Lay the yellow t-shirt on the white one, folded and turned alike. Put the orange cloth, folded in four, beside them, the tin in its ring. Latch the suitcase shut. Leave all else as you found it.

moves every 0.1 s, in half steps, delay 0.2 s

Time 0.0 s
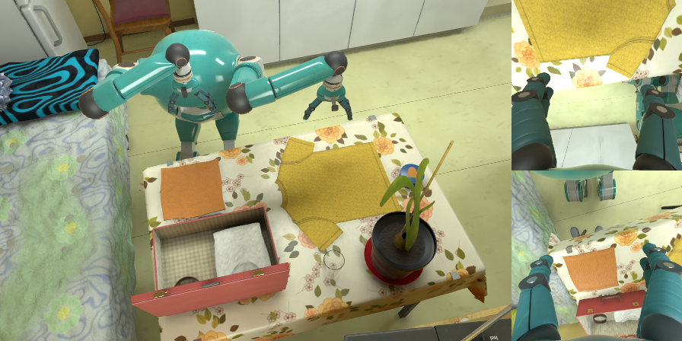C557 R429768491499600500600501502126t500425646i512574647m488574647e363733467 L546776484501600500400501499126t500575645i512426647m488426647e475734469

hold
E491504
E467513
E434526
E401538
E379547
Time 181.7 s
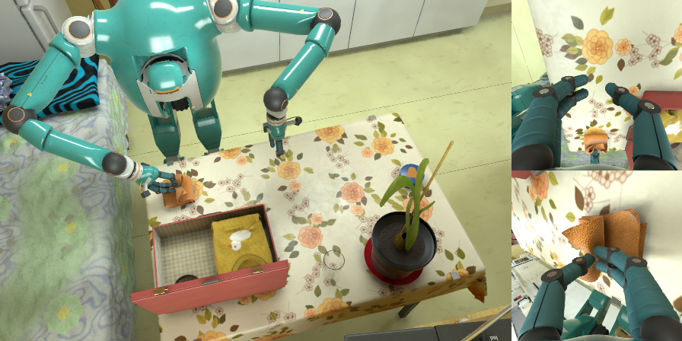C557 R410810439561579512423562485000t500489645i512504645m488505645e311730451 L501786459500600500519500402024t500521646i512480647m488480647e542709520

R500504500e502500500
hold
hold
hold
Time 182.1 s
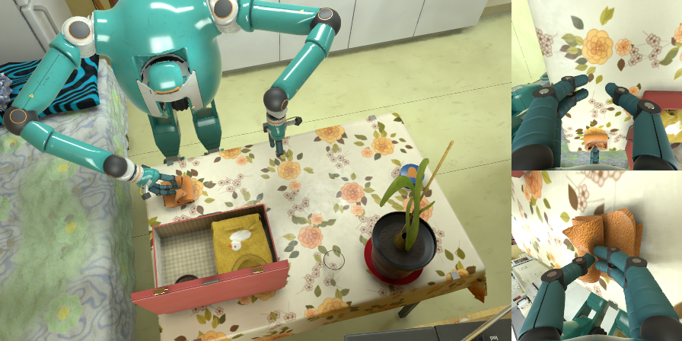C557 R410812439561579511423562485000t500489645i512504645m488505645e312730451 L501786459500600500519500402024t500521646i512480647m488480647e542709520

hold
R500496500499500508500t500526485i500483491m500484492
R498492500497500516500t500511493i500497496m500497497
R500490500497500518500t500493499i500513500m500513501
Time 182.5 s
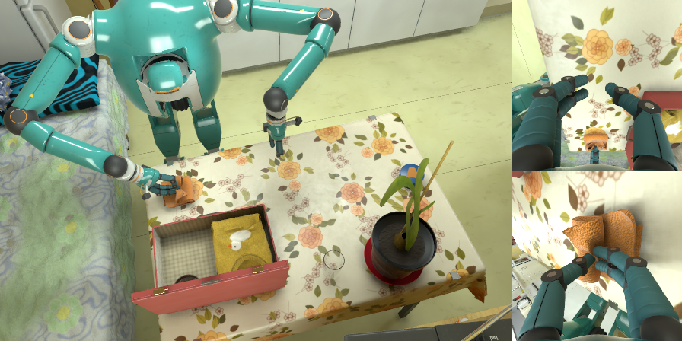C557 R410812439560579512422561485000t500489645i512504645m488505645e312729450 L501786459500600500519500402024t500521646i512480647m488480647e542709520

R498492500497500518500t500487500i500518501m500518501
R494492497496500520500t500484501i500518502m500519502
R493496497496500522500t500490501m500511501
R492498499496500522500t500497501i500504501m500503501
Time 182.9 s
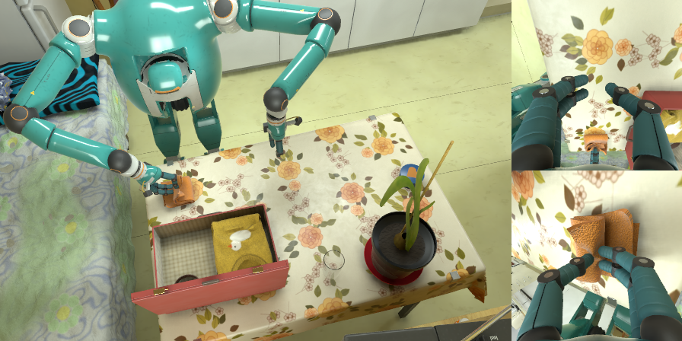C557 R409810439549587509415550484018t500482645i512517646m488517646e317723447 L501786459500600500519500402024t500521646i512480647m488480647e542709520

R492500500496500520500
R492498499496500520500t500502500i500497500m500498500
R490498498496500520500t500501500i500499500m500499500
R486500497497500516500
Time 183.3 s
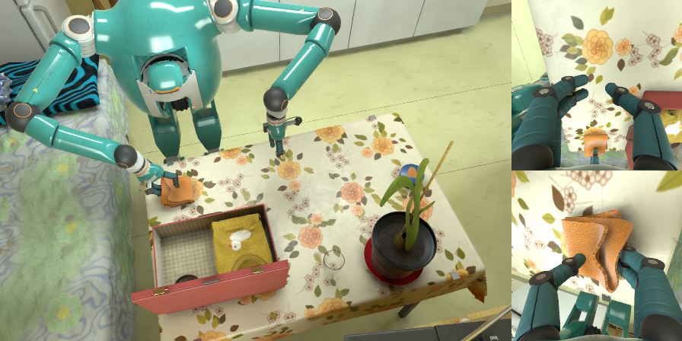C557 R406810438534594507408535482031t500476646i512524647m488523647e323719445 L501786459500600500519500402024t500521646i512480647m488480647e542709520

R482502497498500512500
R480502496498500510500
R480502496498500510500
R478502496498500510500
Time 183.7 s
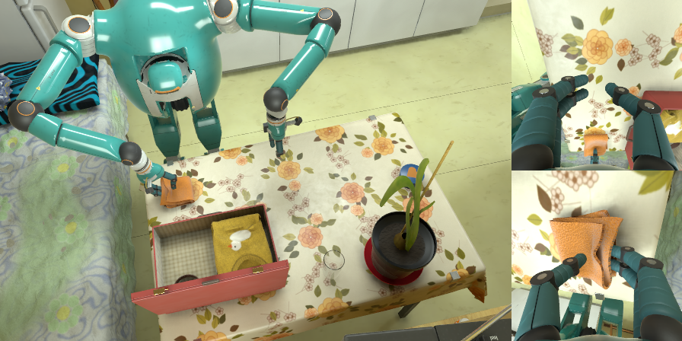C557 R403810438524597505405524482029t500476646i512523647m488523647e325717444 L501786459500600500519500402024t500521646i512480647m488480647e542709520

R480502496499500508500
R480500496499500508500
R478500496498500510500e505486497
R478502496498500510500
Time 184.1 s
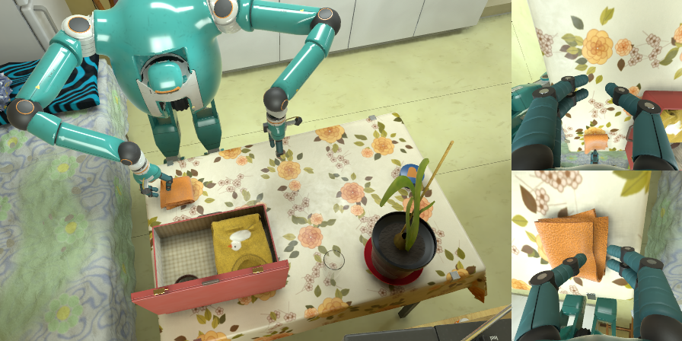C557 R398811437517598503403518482029t500476646i512523647m488523647e324715444 L501786459500600500519500402024t500521646i512480647m488480647e542709520

R482500497498500510500
R489484496498500510500
R494470499499500508500
R496462499499500508500
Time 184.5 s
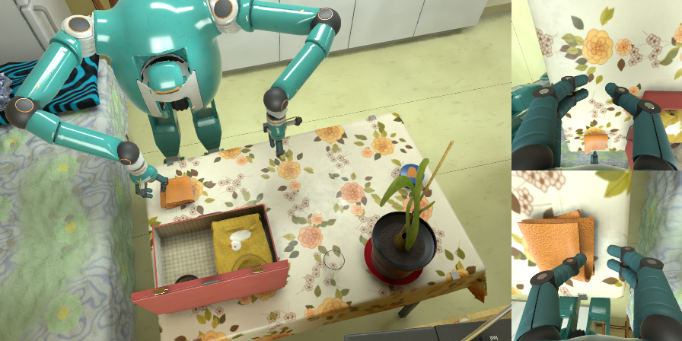C557 R394810436510599502402510481029t500476646i512523647m488523647e325712444 L501786459500600500519500402024t500521646i512480647m488480647e542709520

R496462499498500510500
R498462500498500510500
R498466500499500508500
R498480500
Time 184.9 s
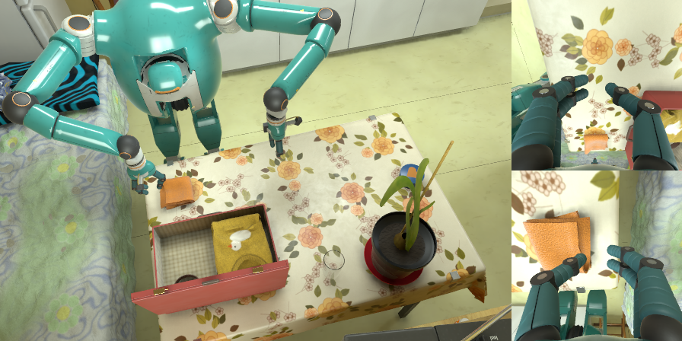C557 R392802436503600500402503481029t500476646i512523647m488523647e326706444 L501786459500600500519500402024t500521646i512480647m488480647e542709520

hold
hold
hold
E500491
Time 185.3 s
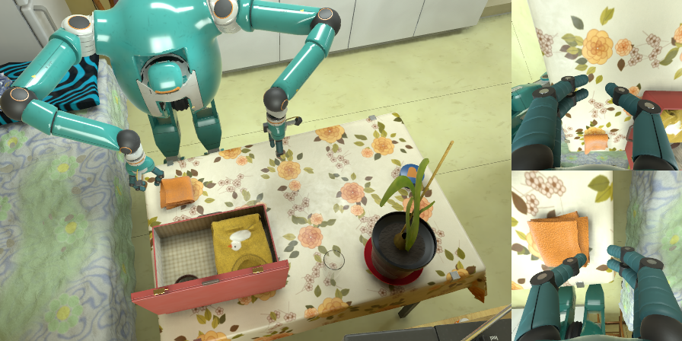C557 R392799436501600500402501481029t500476646i512523647m488523647e327705444 L501786459500600500519500402024t500521646i512480647m488480647e542709520

E500468
E500440
E500422
E500425
E500450
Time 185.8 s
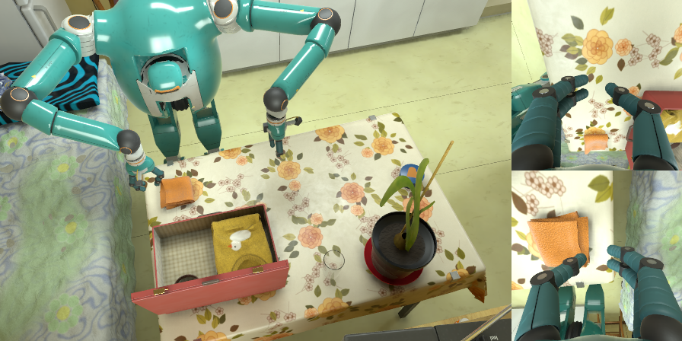C557 R392799436501600500402501481029t500476646i512523647m488523647e327705444 L501786459500600500519500402024t500521646i512480647m488480647e542709520

hold
hold
hold
hold
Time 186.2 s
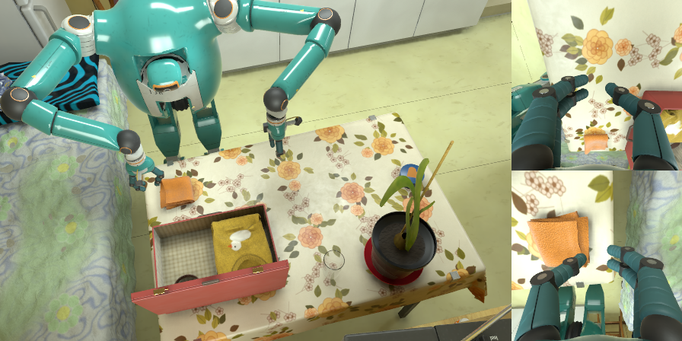C557 R392799436501600500402501481029t500476646i512523647m488523647e327705444 L501786459500600500519500402024t500521646i512480647m488480647e542709520

hold
hold
R520498504499500504500t500496500i500504500m500504500
R539496507499500506500t500494500i500506500m500506500
R549498509499500506500t500494500
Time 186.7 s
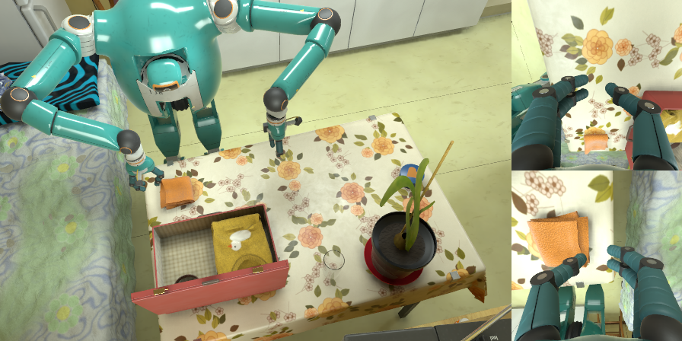C557 R394798436500600500402500481030t500476646i512524647m488523647e329705443 L501786459500600500519500402024t500521646i512480647m488480647e542709520

R549500511499500506500
R549504511499500506500e562502493
R551508512499500506500
R549512511499500506500
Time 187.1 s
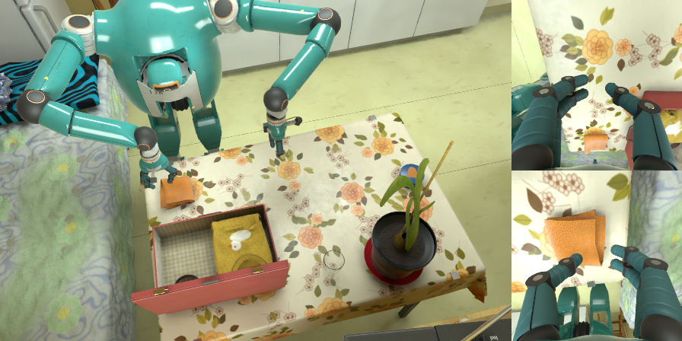C557 R404799438495600499402495481041t500470646i512529647m488528647e341706441 L501786459500600500519500402024t500521646i512480647m488480647e542709520

R547514511499500504500
R543516510499500504500
R539520509499500506500
R533524506499500506500
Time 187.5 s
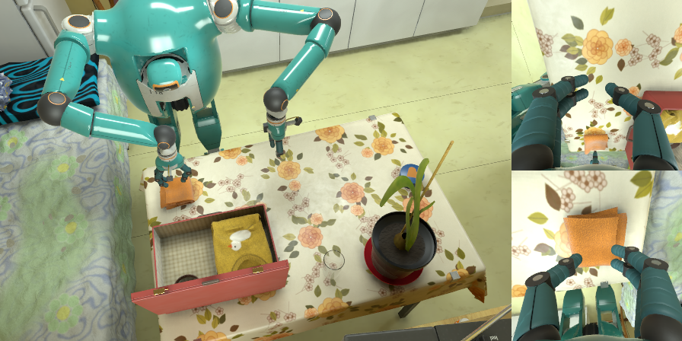C557 R415802440491600498402491481042t500470646i512529647m488529647e354709441 L501786459500600500519500402024t500521646i512480647m488480647e542709520

R528526505499500506500
R517528505499500506500
R511528504497500504500
R506518501498500502500
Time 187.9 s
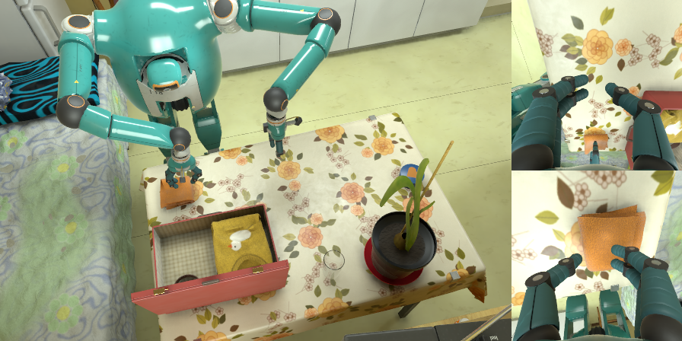C557 R420807442486599498403486481042t500470646i512529647m488529647e363714442 L501786459500600500519500402024t500521646i512480647m488480647e542709520

hold
hold
hold
R494518497
R491534494
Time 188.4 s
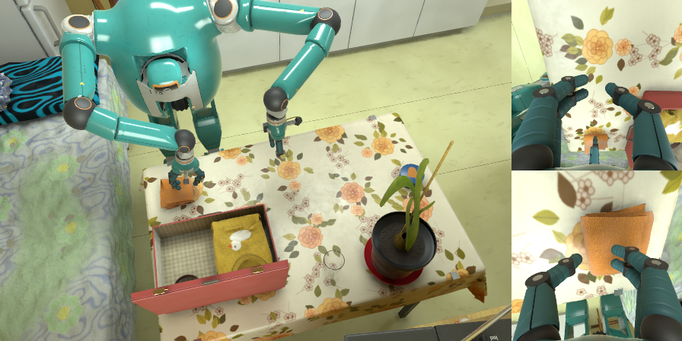C557 R421810442485599497403485481042t500470646i512529647m488529647e365715443 L501786459500600500519500402024t500521646i512480647m488480647e542709520

R494530497
R498516498
R500512500
R500512500
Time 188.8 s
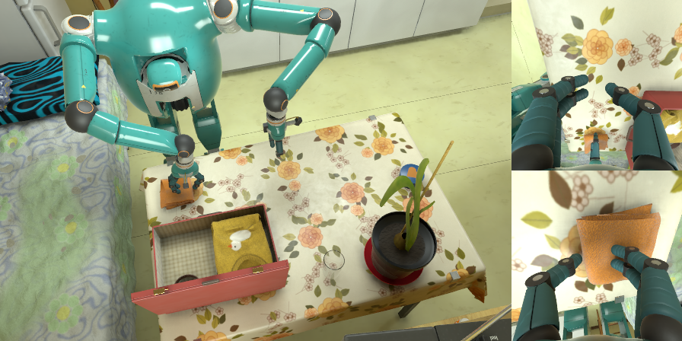C557 R420815441485599497403485481042t500470646i512529647m488529647e365719443 L501786459500600500519500402024t500521646i512480647m488480647e542709520

R500510500
hold
R498504500
hold
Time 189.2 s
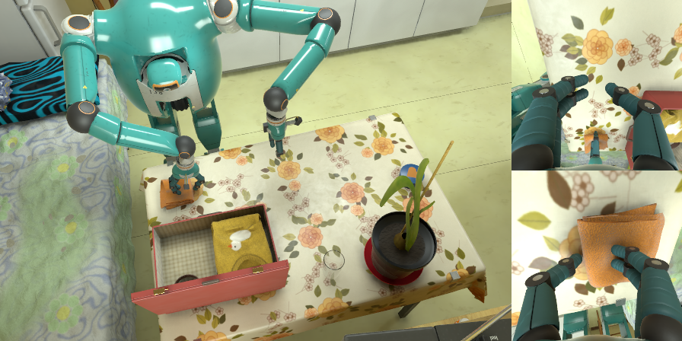C557 R420816441485599497403484481042t500470646i512529647m488529646e366720443 L501786459500600500519500402024t500521646i512480647m488480647e542709520

Rt500505500i500496500m500496500
R496504499500500502500i500495500
R494504499t500505500i500495500m500495500
R494504499500500502500t500505500i500495500m500496500
R494504499500500502500t500505500i500495500m500496500
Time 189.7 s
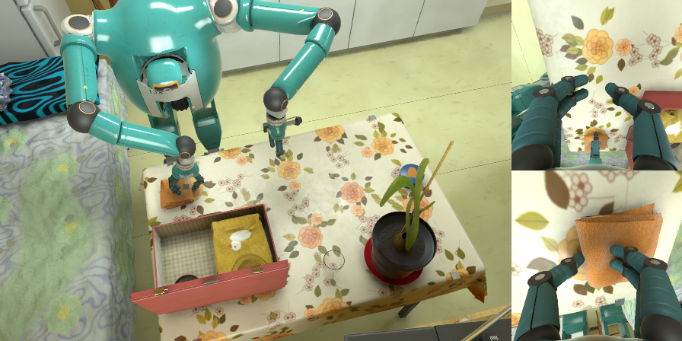C557 R419816441483599497403483481034t500474646i512526647m488526646e366720443 L501786459500600500519500402024t500521646i512480647m488480647e542709520

R494504499499500504500t500505500i500495500m500496500
R494504499t500506500i500495500m500496501
R494504499500500502500t500505500i500495500m500496501
R494504499499500504500t500505500m500496501
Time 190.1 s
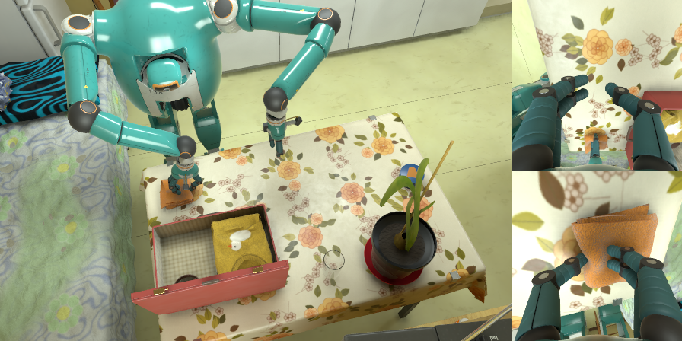C557 R418816441480598496404480481024t500480646i512521646m488521646e367720443 L501786459500600500519500402024t500521646i512480647m488480647e542709520

R494504499t500506500i500495500m500495500
R494504499499500504500m500495500
R492504499t500507499i500495500m500495500
R492504499499502504500t500507499i500495500m500495500
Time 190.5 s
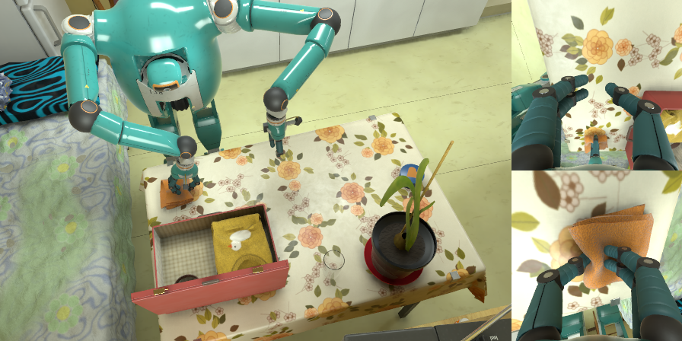C557 R417816440478597495404477481015t500484646i512517646m488517647e367720443 L501786459500600500519500402024t500521646i512480647m488480647e542709520

R492504499t500502499m500495500
R492504499501500504500i500495500m500495500
Ri500494500m500494500
R496504499500500500500m500494500
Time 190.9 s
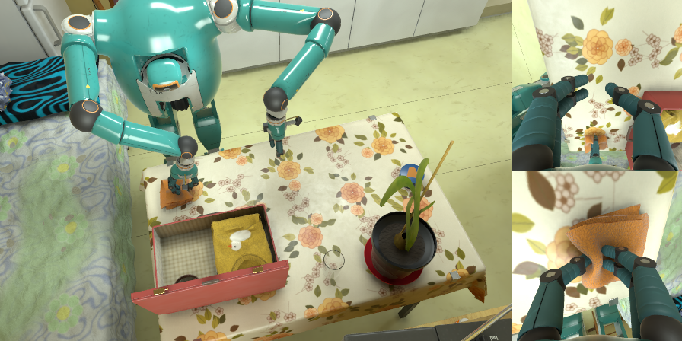C557 R416816440475597495405474482013t500484647i512514647m488514647e368719443 L501786459500600500519500402024t500521646i512480647m488480647e542709520

Ri500494500m500494500
Ri500493499m500498499
Ri500497499m500497499
Rt500516493i500489495m500489495
Rt500526487i500481491m500480491
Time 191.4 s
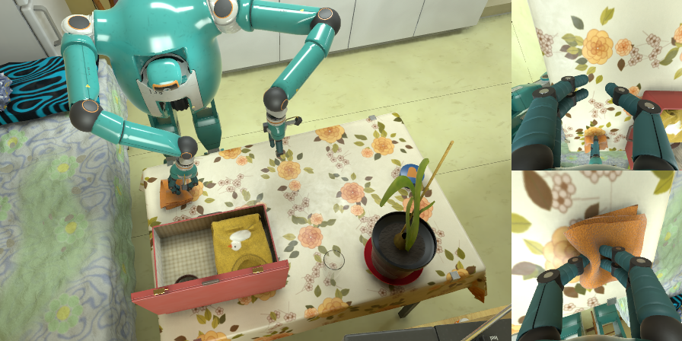C557 R416816440475597495405474482012t500482647i512511648m488512647e368719443 L501786459500600500519500402024t500521646i512480647m488480647e542709520

R498502502t500533481i500475487m500474487
R500498502
hold
R502498500
